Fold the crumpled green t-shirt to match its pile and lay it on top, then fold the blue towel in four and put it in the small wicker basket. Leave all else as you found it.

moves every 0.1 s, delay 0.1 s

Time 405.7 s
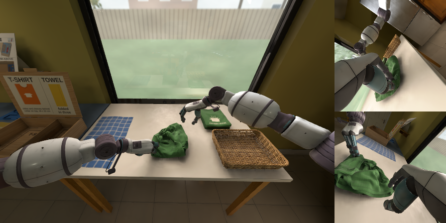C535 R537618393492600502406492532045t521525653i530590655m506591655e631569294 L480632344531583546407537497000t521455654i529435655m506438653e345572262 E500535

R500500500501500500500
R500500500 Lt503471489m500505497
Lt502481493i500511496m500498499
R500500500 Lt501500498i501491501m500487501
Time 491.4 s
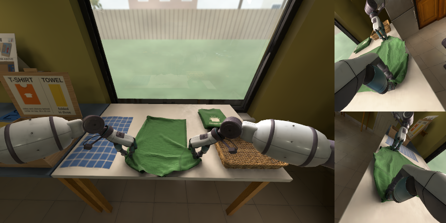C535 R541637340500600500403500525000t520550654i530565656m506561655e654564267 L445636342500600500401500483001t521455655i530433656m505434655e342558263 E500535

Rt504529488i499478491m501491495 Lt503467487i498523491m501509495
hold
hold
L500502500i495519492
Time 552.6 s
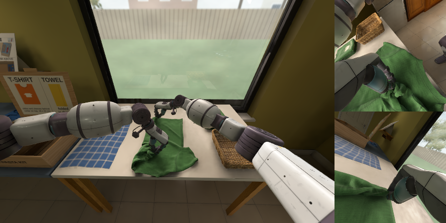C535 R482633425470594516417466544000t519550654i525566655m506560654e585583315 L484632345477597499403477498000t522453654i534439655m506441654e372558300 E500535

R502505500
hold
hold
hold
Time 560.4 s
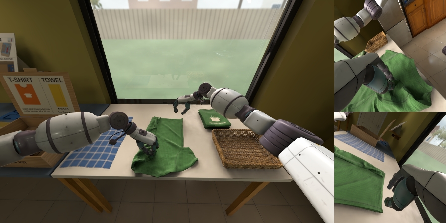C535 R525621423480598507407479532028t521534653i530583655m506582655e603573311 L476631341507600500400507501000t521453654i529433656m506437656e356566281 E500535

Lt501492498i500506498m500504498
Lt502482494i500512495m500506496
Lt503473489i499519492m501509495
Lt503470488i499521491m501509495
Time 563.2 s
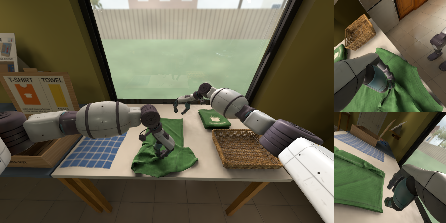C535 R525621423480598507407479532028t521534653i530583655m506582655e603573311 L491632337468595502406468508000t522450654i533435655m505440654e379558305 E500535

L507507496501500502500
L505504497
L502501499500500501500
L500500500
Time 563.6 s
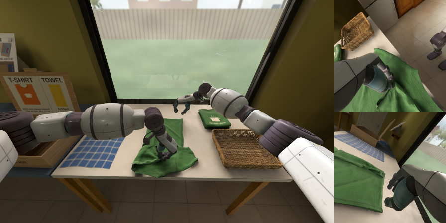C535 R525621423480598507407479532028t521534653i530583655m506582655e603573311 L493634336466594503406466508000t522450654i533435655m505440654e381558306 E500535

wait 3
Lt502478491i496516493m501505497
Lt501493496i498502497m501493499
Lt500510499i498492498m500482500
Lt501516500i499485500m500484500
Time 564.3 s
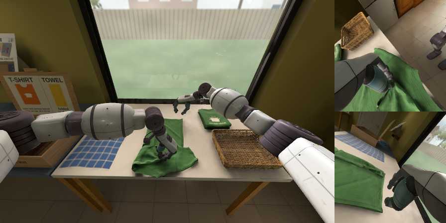C535 R525621423480598507407479532028t521534653i530583655m506582655e603573311 L493634336466594503406466507000t521450652i531432654m506433653e381558307 E500535

Lt501518501i498484500m500483501
Lt500510501i499489501m500492501
Lt500503500i500497500m500496501
hold
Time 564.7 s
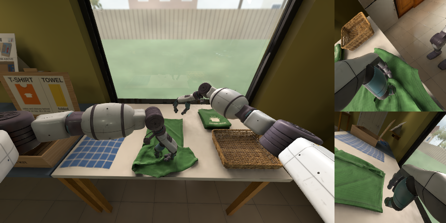C535 R525621423480598507407479532028t521534653i530583655m506582655e603573311 L493634336466594503406466507028t521467653i529418655m506418654e381558307 E500535

Lt500499500
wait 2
R501502500 L505494500500499499500
R503503500499500499500 L511488501500498498500
R504504500499500498500 L518483501500496496500
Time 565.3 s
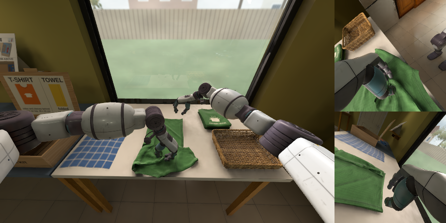C535 R525622423481598506407480532028t521534653i530583655m506582655e603573312 L495631336467594503406467506027t521466653i530419655m506418655e382558307 E500535

R504504500 L524482502500493494500
R503504500500500499500 L529483503500491493500e510497507
R502503500500500499500 L532486503500489493500
R502503501499500499500 L533489504500489493500
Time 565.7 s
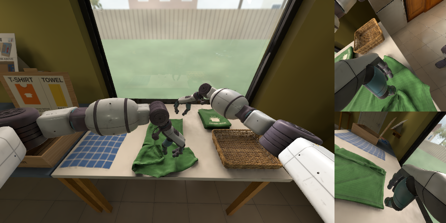C535 R526623423483598506407482532028t521534653i530583655m506582655e603573312 L508624337476597499403476494027t521466653i530419655m506418655e387557310 E500535

R502503500499500499500 L533494505501489492500
R502504500500500499500 L533498505501491493500
R502504500500500498500 L533502505502492494500e518508508
R503504500499500498500 L533505506502492494500e519508508
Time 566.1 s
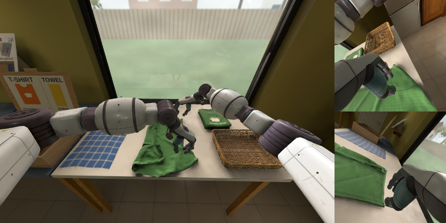C535 R528625423485599505407484532028t521534653i530583655m506582655e603573312 L523623339486599497403486480027t521466653i530419655m506418655e394560313 E500535

R502504500499500498500 L531507507502493494500
R502504500 L525508507502495495500
R501502500500500499500e500496501 L519507505501496497500
R501501500 L510504503501498498500
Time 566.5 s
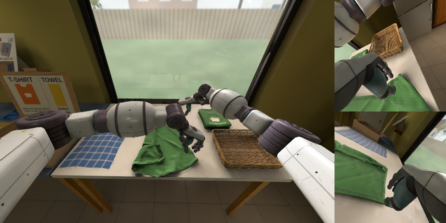C535 R528626423487599504406486532028t521534653i530583655m506582655e602572312 L534626342492600497405492471027t521466653i530419655m506418655e401565316 E500535

hold
hold
hold
R500503499500500499500t500498500i500501500m500501500 L502503499500500499500t500502500i500498500m500498500
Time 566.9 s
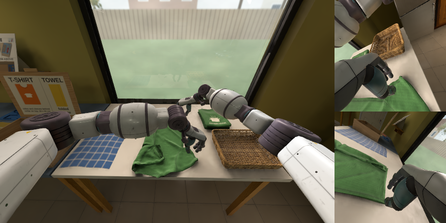C535 R528627423487599505406486532028t521534653i530583655m506582655e602572312 L535626342493600498405493471027t521466653i530419655m506418655e402565316 E500535

R501507497499500497500 L504507498500500498500t500503500i500497500m500497500
R501511495498500496500t500499500 L505512497501500497500
R501513495498500495500m500501500 L505514497502500496500
R500516496499500496500 L503515497501500497500
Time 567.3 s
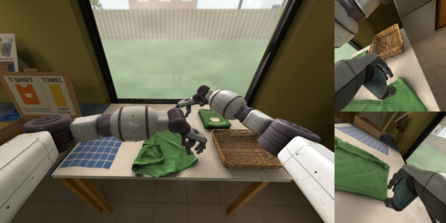C535 R529630421491600503406491532031t521532653i530584655m506583655e602572312 L537630341497600499404497471032t521468653i530416655m505416655e401568315 E500535

R500516497499500496500 L501515498501500498500
R500514499 L500513499
R500509500499500498500 L500509500500500499500
R501505500 L500505500500500499500
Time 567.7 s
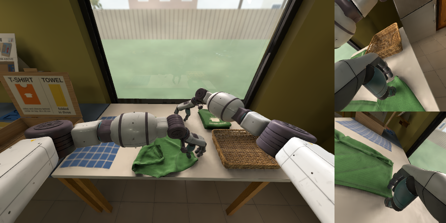C535 R529637420497600501405496532031t521532653i530584655m506584655e600573313 L537636340500600500404500471033t521469653i530416655m505415655e401573313 E500535

hold
hold
hold
Rt500502500i500498500m500498500 Lt500498500i500502500m500502500
Rt500505500i500495500m500494500 Lt500494500i500505500m500505500
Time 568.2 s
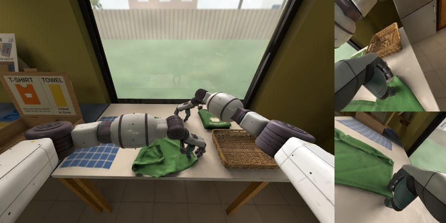C535 R529637420497600501405497532031t521532653i530584655m506584655e600574313 L537636340500600500404500471032t521468653i530416655m505415655e401574313 E500535

Li500505500m500505500
Rt500504500i500495500m500494500 Li500506500m500505500
Rt500504500i500495500m500494500 Lt500496500i500506500m500505500
Ri500495500m500494500 Lt500496500i500506500m500505500
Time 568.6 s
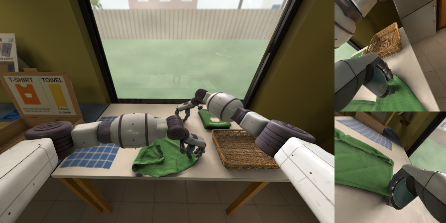C535 R529637420497600501405497532018t522538653i530577655m506576655e600574313 L537636340500600500404500471020t521463653i530423655m506422655e401574313 E500535

Rt500504500i500495500m500494500 Lt500496500i500506500m500506500
Rt500504500i500495500m500494500 Lt500496500i500506500m500506500
Rt500504500i500495500m500494500 Lt500496500i500506500m500506500
Rt500504500i500494500m500494500 Lt500495500i500506500m500506500
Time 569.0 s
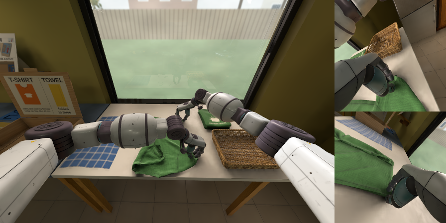C535 R529637420497600501405497532008t522542653i530572655m506570655e600574313 L537636340500600500404500471010t521459653i530429655m506428655e401574313 E500535

Rt500504500i500494500m500494500 Lt500495500i500507500m500506500
Rt500504500i500494499m500494499 Lt500495500i500507500m500506500
Rt499505500i500493499m500495499 Lt500494500i500507499m500506500
Rt500505500i500494499 Lt500494499m500505499
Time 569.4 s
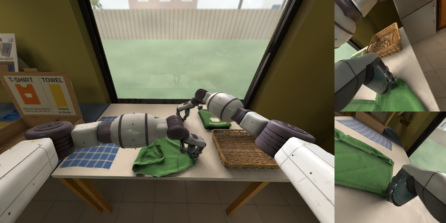C535 R529637420497600501405497532000t522546654i530565655m506562655e600574313 L537636340500600500404500471000t521455654i530436655m505436655e401574313 E500535

Rt500506500 Lt500497499m500502499
Rt500507499 Lt501487496i499510497m501504498
Rt500508499 Lt502478492i499516493m501507496
Rt500509497i499496498m500497499 Lt503471488i498521491m501509495
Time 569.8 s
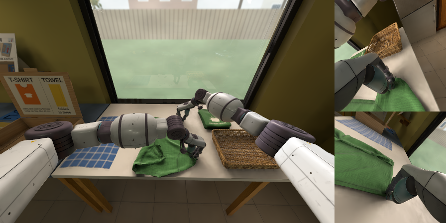C535 R529637420497600501405497532000t521549654i530562655m506561655e600574313 L537636340500600500404500471000t521454654i531437655m506439654e401574313 E500535

Rt502517494i499490496m501494497 Lt503472489
Rt503526489i499483493m501491495
Rt504527488i499481492
Rt504525489
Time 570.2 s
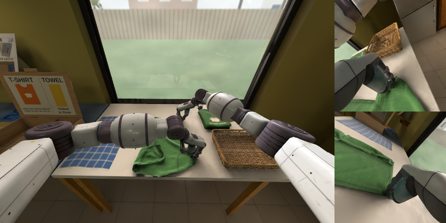C535 R529637420497600501405497532000t521553653i533562655m506558653e600574313 L537636340500600500404500471000t521452653i532438655m506439654e401574313 E500535

Ri496483492m501494497
Ri500481492
hold
hold
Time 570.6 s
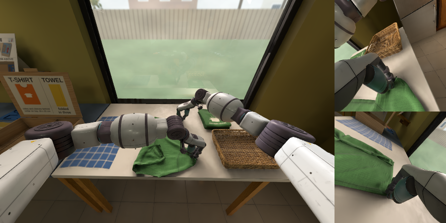C535 R529637420497600501405497532000t521554652i535559654m506558653e600574313 L537636340500600500404500471000t521452653i532438655m506439654e401574313 E500535

Ri493486493
Ri492488494
hold
R499499500i500481492 L499498500
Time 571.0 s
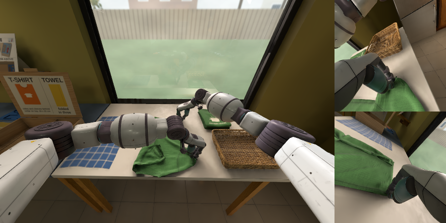C535 R529637420497600501405497532000t517555652i526564655m506560654e600574313 L537636340500600500404500471000t521452653i532438655m506439654e401574313 E500535

R498497500 L498495501500501499500
R498494501500501500500i500481492 L495490502501502498500e492493499
R497492501500502500500i493487494 L493487502501503497500e489491498
R497491501i494487494 L492485502500503496500
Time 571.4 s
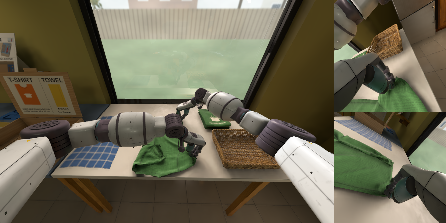C535 R529635421497600501406497533000t519557651i532560654m506560654e600573313 L536633341502600501404502473000t521452653i532438655m506439654e399572313 E500535

R497491501500501500500i499483492 L492485503500503497500
R497493501500501500500 L494488503501502498500
R498495501500501500500e502495500 L496492502501502498500
Re502495500 L498495500
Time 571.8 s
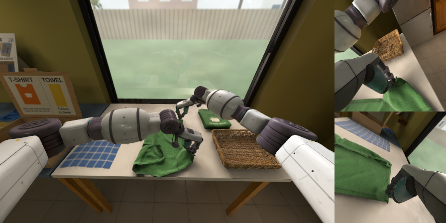C535 R527632421497600501406497535000t519558651i531561654m506561655e601571313 L533627342507600502403507477000t521452653i532438655m506439654e394569311 E500535

Rt503494502i499503500m500504500 L499498500
hold
Rt503497501i499500499m500502499
R500500500t503505498i499493497m500498498
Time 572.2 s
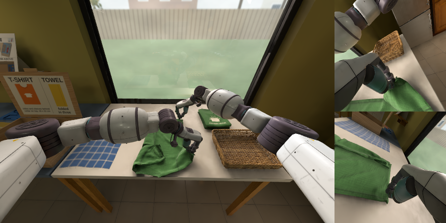C535 R527631421497600501406497535000t519559650i531564655m505564654e601570313 L533626342507600502403507477000t521452653i532438655m506439654e393569311 E500535

Rt502502499i500495498m500499499
Rt502495501i500499500m499501501
Rt501494501
Ri500500501m499502501
Rt501495501
Rt501495501i501501500
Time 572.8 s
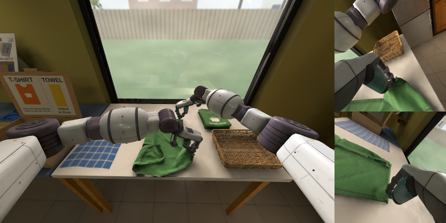C535 R527631421497600501406497535000t518556650i531564655m504564654e601570313 L533626342507600502403507477000t521452653i532438655m506439654e393569311 E500535

hold
hold
Rt501499500
Rt501507497i499495498m501497498
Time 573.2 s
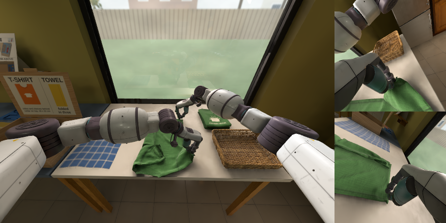C535 R527631421497600501406497535000t519553650i532565655m504565655e601570313 L533626342507600502403507477000t520451653i532439655m506439654e393569311 E500535

Rt502517494i499489496m501493497
Rt503521491i499486494m502492496
Rt502512496i499492497m501495498
Rt501503499i498498499m501498499 Li497518492
Rt500495502i498505502m500500501
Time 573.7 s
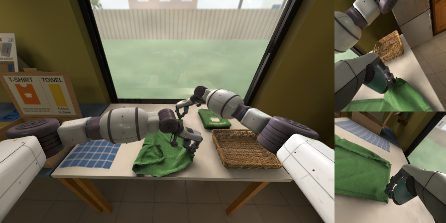C535 R527631421497600501406497535000t519558649i534561654m505564654e601570313 L533626342507600502403507477000t520451653i532439655m505439654e393569311 E500535

Rt500495501
Rt500495501m501500500
Rm500500499
hold
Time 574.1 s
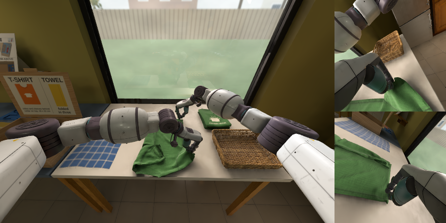C535 R527631421497600501406497535000t519552650i532565655m505565654e601570313 L533626342507600502403507477000t517453653i526438654m505438654e393569311 E500535

hold
Rt500505499i499496499m500498500
Rt501514495i498489496m501495498
Rt502522491i498484493m501492496
Rt501513494i499490495m501495497
Rt501505498i499497498m501497499
